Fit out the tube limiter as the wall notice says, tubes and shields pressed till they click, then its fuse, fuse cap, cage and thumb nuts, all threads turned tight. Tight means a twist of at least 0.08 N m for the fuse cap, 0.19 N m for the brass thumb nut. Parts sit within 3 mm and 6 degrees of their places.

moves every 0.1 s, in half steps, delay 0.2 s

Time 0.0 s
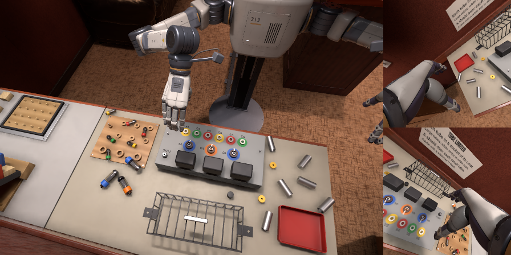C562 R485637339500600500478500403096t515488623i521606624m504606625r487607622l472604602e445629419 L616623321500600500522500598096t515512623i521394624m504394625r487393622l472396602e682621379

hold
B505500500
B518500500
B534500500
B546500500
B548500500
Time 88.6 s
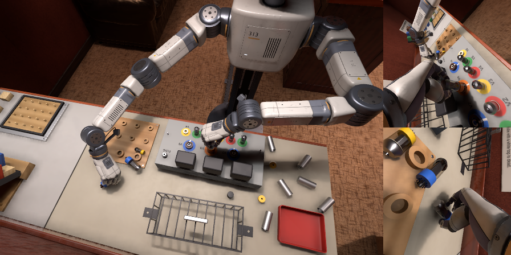C562 R400709304457586471577517438025t515519624i515574625m506544574r490540566l478539559e444651396 L508678331497598481599500483012t508472623i516434625m506455563r490457556l478458551e615626334

L501512498501492498500
L501512498501486498500
L501512498501484498500
L501512496501484498500
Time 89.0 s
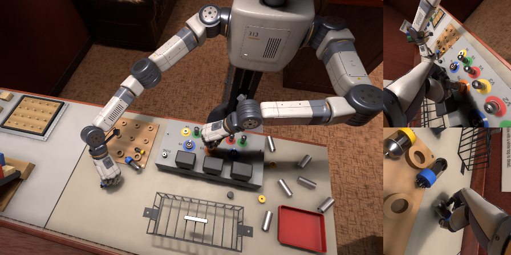C562 R400709304457586471577518438025t515519624i515574625m506544574r490540566l478539559e444651396 L508678331497598481599500487012t508472623i516434625m506455563r490457556l478458551e615625334

hold
hold
L501512498501500498500
L501512498501504498500
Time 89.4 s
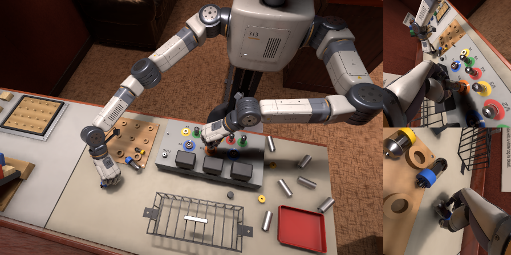C562 R400709304457586471577518438025t515519624i515574625m506544574r490540566l478539559e444651396 L508678330499598481600500493012t508472623i516434625m506455563r490457556l478458551e615624334

hold
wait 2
L499502497500500500500
hold
hold
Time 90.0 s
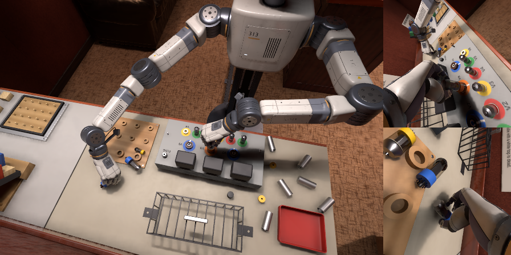C562 R400709304457586471577518438025t515519624i515574625m506544574r490540566l478539559e444651396 L508678331498598481600500491012t509472623i516434625m506455563r490457556l478458551e615624334

hold
hold
L500500500
hold
hold
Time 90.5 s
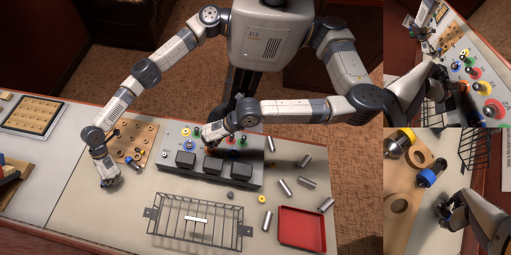C562 R400710304457586471577518438025t515519624i515574625m506544574r490540566l478539559e444651396 L508678330498598482600500491012t509472623i516434625m506455563r490457556l478458551e615624334

hold
Rt500504500i500496500 Lt509467487i504530487
Ri500495500 Lt503487497i501512497
Rt500504500 Lt500501500i500499500
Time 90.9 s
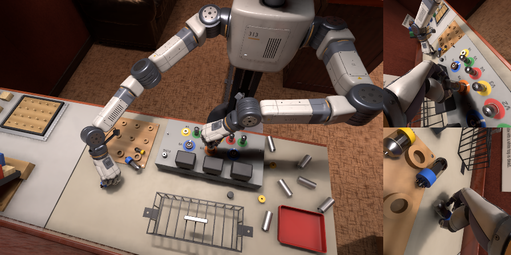C562 R400710304457586471577518438024t515520624i515573625m506544574r490540566l478539559e444651396 L509678330498598482600500491012t510472624i517434625m506455563r490457556l478458551e615624334

Rt500504500i500495500 Lt500503500i500497500
Rt500504500i500495500 Lt500504500i500495500
Rt500504500i500495500 Lt502513500i499487500m500501505r500500503l500500502
Rt500502499i500498499 Lt504511500i499490500m500502507r500502506l501502505
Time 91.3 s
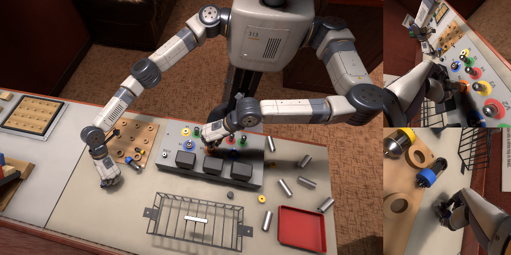C562 R400710304457586471577518438017t515525624i515568626m506544574r490540566l478539559e444651396 L509678330498598481600500491018t510476624i517431625m506455563r490457556l478458551e615624334

Rt500506498i500494498m500500498r500500499l501500499 Lt504506500i499495500m500501507r500501503l501502506
Rt501510497i501490497m501500497r500500497l501500497 Lm500500506r500502505l500501503
Rt500511498i501489498 Lm500499504l500500502
R502496501m500500497r500500497l501500497 Lr500502503l500500502
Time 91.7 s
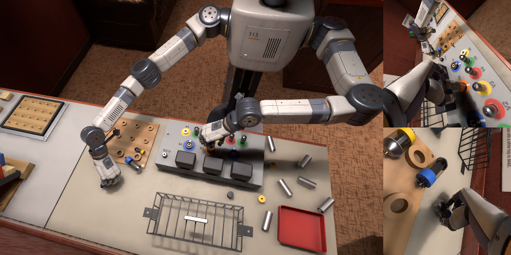C562 R400710304457586471577518438015t515526624i515567625m506544572r490540564l479539558e444651396 L508678330498598482600500491031t514486624i515421625m506457571r490459561l478460556e615624334

R508474501m500500497r500500497 L500490500501500498500t501499500r500500502
R519448501501500498500t501510498i502490497m500500497r500500497l500500498 L501476498498500499500m500500501r500500502
R551426500505500493500m500500497r500500497l500500498 L502452494489506502500l500501501
R585420499509500488500 L505436493478512507500
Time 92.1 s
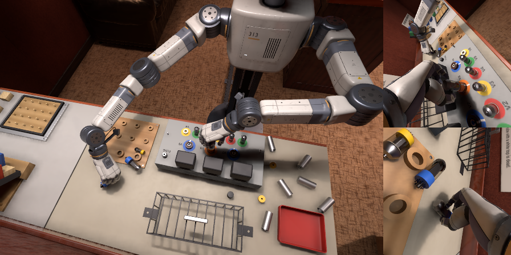C562 R401706304458586471577517438015t515526624i515567625m507544569r490540561l479539555e442650399 L508676330499598481600500491031t515485624i515421625m506456574r490460565l478460558e615623334

R613424501514500484500m500500497r500501497l500501498 L504430489468520512500
R621428500518498481500 L505436487463524514500l501500501
R621434500519498477500m500500497l500501498e500472489 L504446484461526513500e530474505
R622436498520498475500m500501498r499501499l500501499 L503450486461524513500
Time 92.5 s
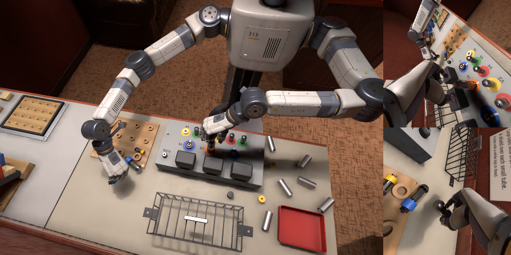C562 R420691304466591478578515440015t515526624i516567625m507544565r490541557l479540552e438646404 L509664328490593465598503480031t515485624i515421625m506456574r490460566l478461559e619618335

R622438498522500474500 L503452486461524513500
R624438499523500472500 L503452486460526515500
R625438497525498473500m500500499r500502499 L504452482460526515500
R623438496523498472500 L503450480461524513500
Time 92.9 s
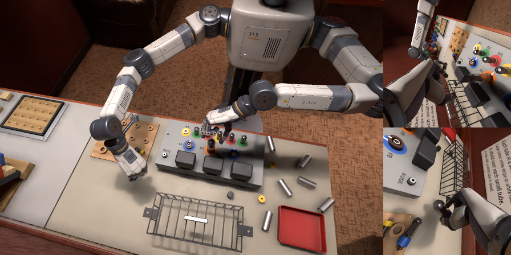C562 R444680304481598491581510442015t515526624i516567625m507545563r490541557l478541551e440642399 L509654324474579445593504463031t515485624i515421625m506456574r490460566l479461560e624615335

R622438498523498472500e528478457 L501450479464522512500
R621440500522500474500e528476457 L500452477469518510500
R621440500522498476500 L496466477478514507500
R624440499519498477500 L494482476488508504500
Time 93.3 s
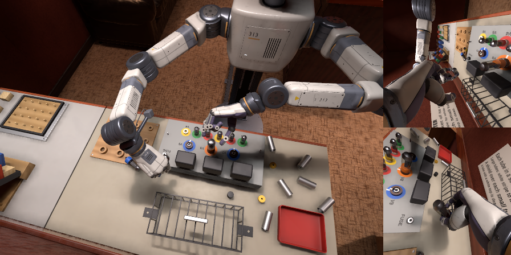C562 R468668305498600506583505444015t515526624i516567625m507545562r490543556l478541551e445638391 L508644320459562433586501449031t515485624i515421625m506456574r490460566l479461560e630613336

R618442498516498478500 L495496483
R610446497514500484500 L498502493499500502500
R592456499511500487500
R568466499507500492500
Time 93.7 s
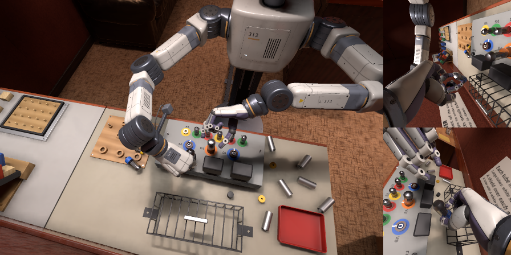C562 R491657305512598518584500445015t515526624i516567625m507545562r490543556l478541551e452635383 L507641317456557431584500446031t515485624i515421625m506456574r490460566l479461560e630613336

R538482501
hold
L498500499
Rt502510498
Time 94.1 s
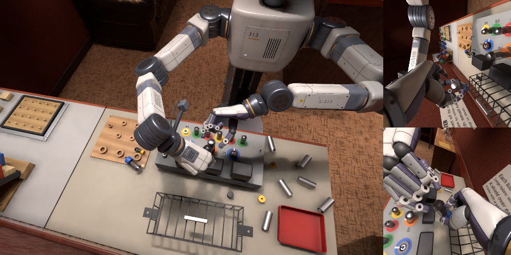C562 R500652305515597521584499445015t515526624i516567625m507545562r490543556l478541551e455634380 L508641317455557431584500446031t515485624i515421625m506456574r490460566l479461560e630614336

R500500500
hold
hold
hold
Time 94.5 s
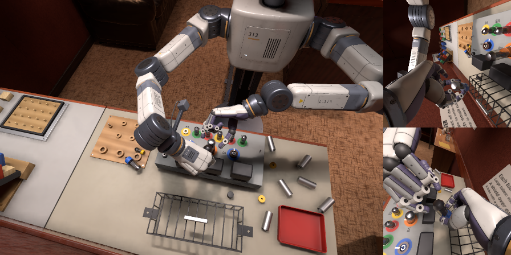C562 R500652305515597521584499445015t516526624i516566625m507545562r490543556l478541551e455634380 L507641317456557431584500446031t515485624i515421625m506456574r490460566l479461560e630614336

L491514490491510490500t500495500i500505500
L484528479483520483500
L481536472484518486500i500504500e471496498
L482534472t500497500i500504500
L490522481t500497500i500504500
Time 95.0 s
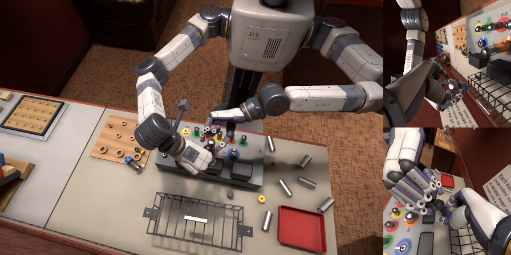C562 R500652305515597521584499445015t516526624i516566625m507545562r490543556l478541551e455634380 L505645314454555431579490439024t515481624i515426625m506456574r490460566l479461560e627613336

Li500504500
Lt500497500i500504500
Lt500497500i500504500
Lt500497500i500504500
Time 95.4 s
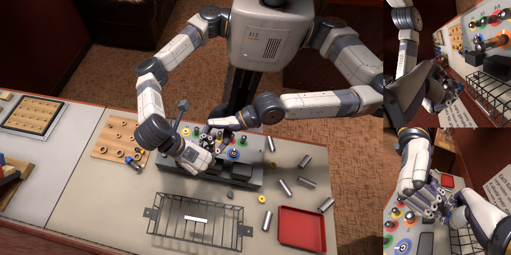C562 R500652305515597521584499445015t516526624i516566625m507545562r490543556l478541551e455634380 L504648311453555431578489439019t515478624i516431625m506456574r490460566l479461560e625614335

Lt500497500i500504500
Lt500499500i500501500
Lt500495499i500505498m500500499r500500499l500500499
Lt501491498i501510497m500500497r500500497l500500497
Rt500505499i500495499 Lt500490498i501510497
Rt499500500i500499500 Lt500489498i501510498m500500497r500500497l501500497
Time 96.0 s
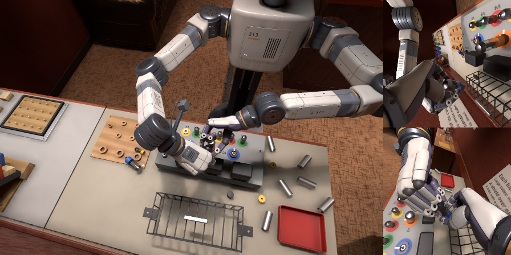C562 R500652305515597521584499445015t516526624i516566625m507545562r490543556l478541551e455634380 L504648311453555431578489439016t515476624i515434625m506456574r490460566l479461559e625614335

Rt500498500i500502500 Lm500500497r500500497
Rt500496500i501504500 Lm500500497r500500497l501499498
Rt500494500i500507500m500499503r500499502l500499502 Lt501490498m500500497r500500497l500500498
Rm500499507r500497503l500499504
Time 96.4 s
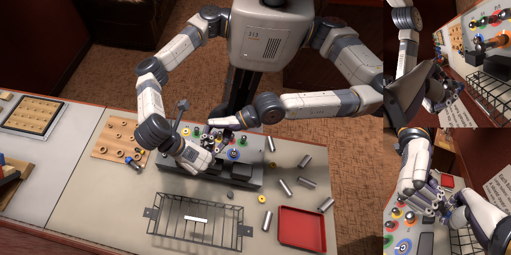C562 R500652305515597521584499445018t516524624i516568625m507545562r490543556l478541551e455634380 L504648311453555431578489439014t515475624i515434625m506456569r490460562l479461556e625614335

Rt499497500i499504500m500499508r500498506l500499503 Lm500500497r500499497l500500498
Rm500500506r500499504l501499505
R492490493m500500505 Lm500500497l500499498
R477472481500502500500r500500502l501499503
